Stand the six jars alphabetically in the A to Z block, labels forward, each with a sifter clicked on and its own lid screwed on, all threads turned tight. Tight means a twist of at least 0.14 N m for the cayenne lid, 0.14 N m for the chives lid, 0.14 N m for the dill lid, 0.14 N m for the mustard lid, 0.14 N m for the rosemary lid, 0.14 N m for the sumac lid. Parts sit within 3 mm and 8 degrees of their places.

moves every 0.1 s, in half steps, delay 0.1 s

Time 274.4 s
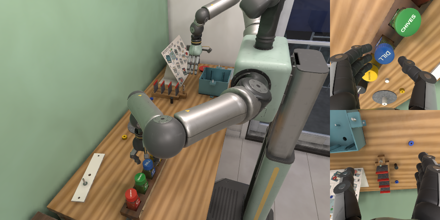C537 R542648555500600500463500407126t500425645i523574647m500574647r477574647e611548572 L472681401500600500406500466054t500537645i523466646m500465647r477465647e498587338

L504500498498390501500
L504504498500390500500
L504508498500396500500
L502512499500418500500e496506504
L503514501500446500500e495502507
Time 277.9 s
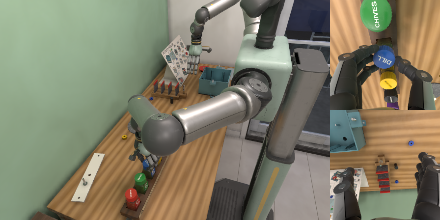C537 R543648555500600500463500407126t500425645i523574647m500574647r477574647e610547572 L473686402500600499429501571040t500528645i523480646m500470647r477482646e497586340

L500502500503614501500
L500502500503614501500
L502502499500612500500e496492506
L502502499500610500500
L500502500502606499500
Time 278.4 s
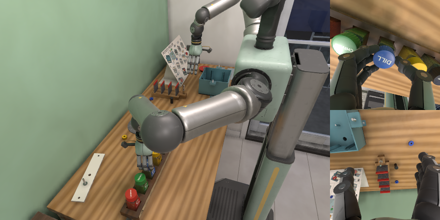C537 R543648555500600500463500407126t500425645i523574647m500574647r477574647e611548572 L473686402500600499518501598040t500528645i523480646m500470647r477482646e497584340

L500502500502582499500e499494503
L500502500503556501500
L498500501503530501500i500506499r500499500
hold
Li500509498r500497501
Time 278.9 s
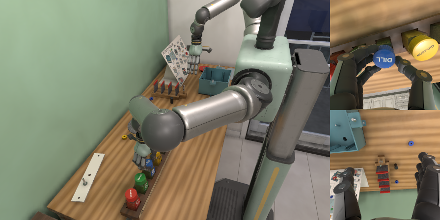C537 R543648555500600500463500407126t500425645i523574647m500574647r477574647e610548572 L473686402500600500567500574039t500527645i523478646m500471647r477486645e497583340

hold
Lt500489497i500506498m500511498r500499500
Lt500496499i500502499m500504499
L498502501t500501500i500499500m500499500r500500499
Lr500499500
Lt500501500i500499500m500499500
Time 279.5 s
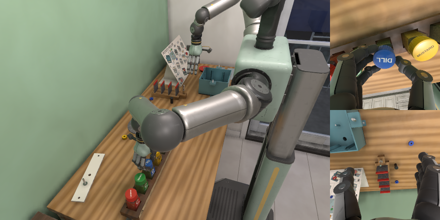C537 R542648555500600500463500407126t500425645i523574647m500574647r477574647e610548572 L473686402500600500567500574042t500529645i523477646m500469647r477485644e497583340

Li500499500m500499500r500497501
L503496501t500503500i500497500m500497500r500495501
L503482501t500507500i500490500m500493500r500487502
L502464499500498500500t500511500i500486500m500491499r500477501
L504434500498488501500t500512500i500486500m500490499r500477501
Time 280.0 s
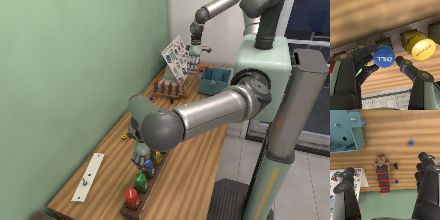C537 R542648555500600500463500407126t500425645i523574647m500574647r477574647e611548572 L472683402500600500567500574053t500534645i523469646m500463647r477474646e498582340

L508408503498472501500t500512500i500487500m500490499r500482500e515464495
L512396505500446500500t500512500i500488500m500489500r500487500e518458495
L515400508500424500500t500513500i500488500m500488500r500489500e515458499
L517426512500410500500t500512500i500489500m500489500r500490500e511456508
L517454512500402500500t500508500m500494500e507466510
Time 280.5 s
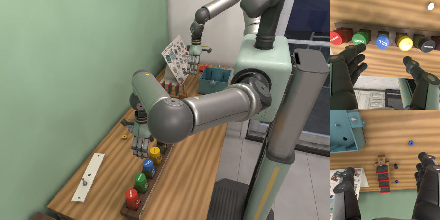C537 R543648555500600500463500407126t500425645i523574647m500574647r477574647e611548572 L476658404499600500518500598086t500551645i523451647m500447646r477451646e503571338

L516478510499402498500t500504500m500498500r500496500
L517494512499402498500t500501500m500501500
L519500511500400500500m500502500e496494509
L519500511499400503500e501478511
L519498511498400501500e498482510
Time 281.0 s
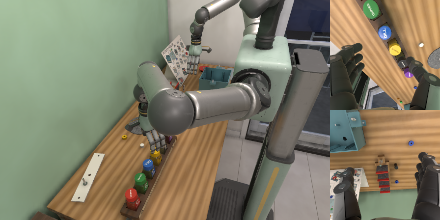C537 R542648555500600500463500407126t500425645i523574647m500574647r477574647e611548572 L480656407499600500431500572090t500554645i523447646m500446646r477448646e503568340

L519498511500400500500e496494509
L519500511500402500500e495500507
L517500512500400500500e494500505
L516498510501400502500e495500507
L518498509501402502500e496498509
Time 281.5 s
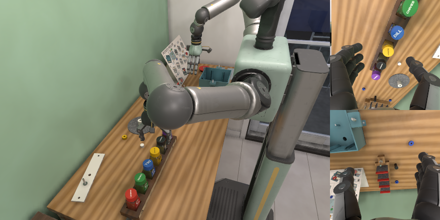C537 R542648555500600500463500407126t500425645i523574647m500574647r477574647e611548572 L484656410499600500401499487090t500554645i523447646m500447646r477448646e502567341

L521500510500400500500e494498510
L520498512500400500500e492500511
L517498512500406500500e493500508
L515500508500416500500e495498507
L512500505500438500500
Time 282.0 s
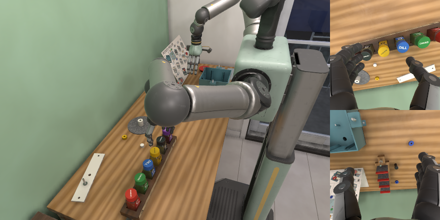C537 R542648555500600500463500407126t500425645i523574647m500574647r477574647e611548572 L488656413500600500442500418090t500554645i523447646m500447646r477448646e501567343

L508498503500460500500
L505498502500482500500
hold
L502500499500500500500
hold
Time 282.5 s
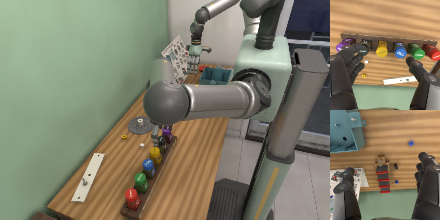C537 R542648555500600500463500407126t500425645i523574647m500574647r477574647e611548572 L490656414500600500465500406090t500554645i523447646m500447646r477448646e500566344

hold
hold
hold
hold
hold
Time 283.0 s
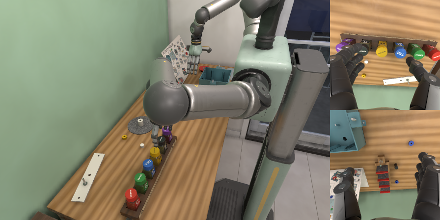C537 R542648555500600500463500407126t500425645i523574647m500574647r477574647e611548572 L489656414500600500465500406090t500554645i523447646m500447646r477448646e500566344

done
